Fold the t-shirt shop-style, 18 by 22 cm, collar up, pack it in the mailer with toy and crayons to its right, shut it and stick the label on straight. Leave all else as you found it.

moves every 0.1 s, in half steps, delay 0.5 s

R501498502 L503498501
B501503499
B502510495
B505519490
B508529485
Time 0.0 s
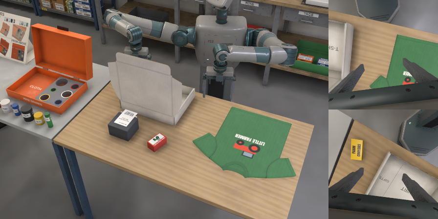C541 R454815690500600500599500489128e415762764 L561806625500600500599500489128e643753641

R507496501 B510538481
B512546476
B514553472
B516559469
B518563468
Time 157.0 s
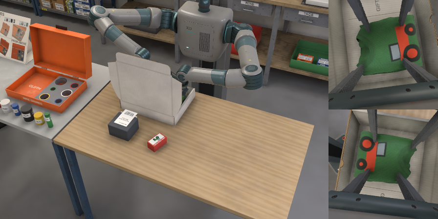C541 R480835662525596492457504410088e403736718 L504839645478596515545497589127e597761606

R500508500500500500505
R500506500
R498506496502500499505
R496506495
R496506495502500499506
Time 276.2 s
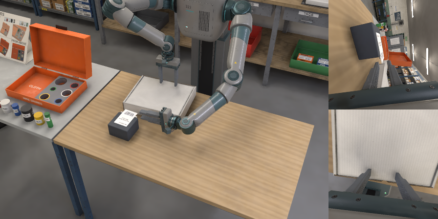C541 R497828683500600500407500537080e429714703 L460822612412511546491401507026e580786635

R500478500500500500490 L482502513500500500496
R500466500e500476509 L473502519
R497460499500500500492e500466513 L472502520
R490456493e495468518 L475500518
R482452484500500500492 L476502515500500500496
R467446471 L478500514
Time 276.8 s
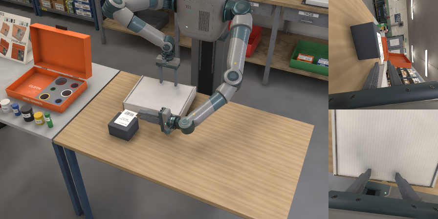C541 R497828683500600500407500537080e429714703 L459822612411511545491401505026e580787635

R455442459500500500492 L478500514500500500494
R443440451 L485498511
R437440448500500500492 L493498508500500500496
R436444446
R440450450500500500492 L501498502500500500493
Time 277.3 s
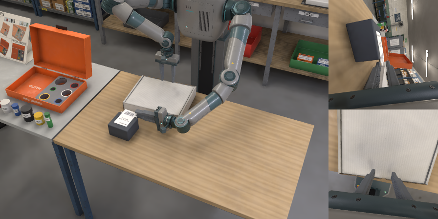C541 R496821682500600500407500537054e428708706 L454823615412511545491401505018e576788637

R450460459
R464470470e492492512
R479482483
hold
hold
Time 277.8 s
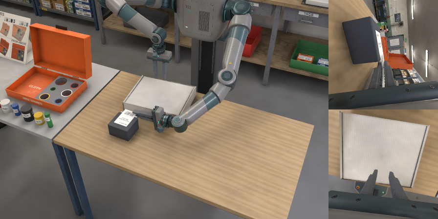C541 R485809672500600500407500537038e421704714 L451824617412511546491401505007e573788638

hold
hold
hold
hold
R503500501
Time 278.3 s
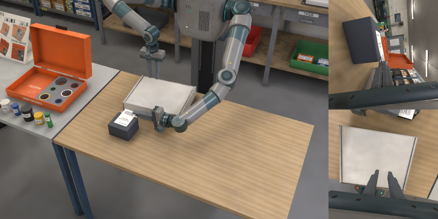C541 R477803666500600500407500537030e419702718 L451824617412511546491401505000e573788638

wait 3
L499494503504498498500
L498490501509498496500
L498486501516498493500
L499484498520496491500
L498482496521496488500
L499480498521496488500e493484490
L499478498521498488500e492480493
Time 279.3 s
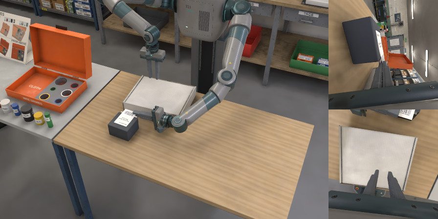C541 R478803666500600500407500537030e419702718 L451824617412511546490401504000e573788638

L500478500522498490500e490482493
L499480498520498491500e488486499
L499478498518498492500
L498478496516498491500
L499480498516498491500
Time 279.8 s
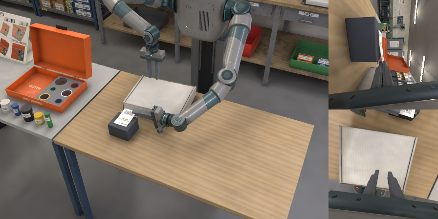C541 R477803665500600500407500537030e419702718 L450821616411511545484402491000e573786637

L501482497515498493500
L502482499513498494500
L502486499
hold
L501494502502500499500
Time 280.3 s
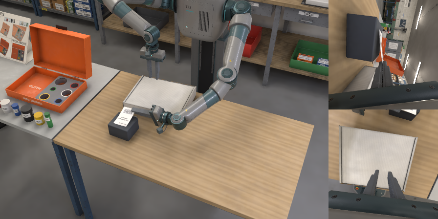C541 R477803665500600500407500537030e419702718 L450817615411510545478405478000e573782635

hold
hold
hold
hold
hold
